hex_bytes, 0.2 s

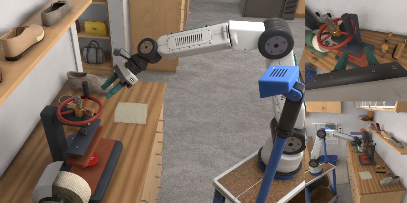R -177 699 985, -75 60 -29, -36 0 93, 50. Camera 1024, 0 61 80, 100 0 0

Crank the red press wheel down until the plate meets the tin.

9A77E378380B7317F58B7
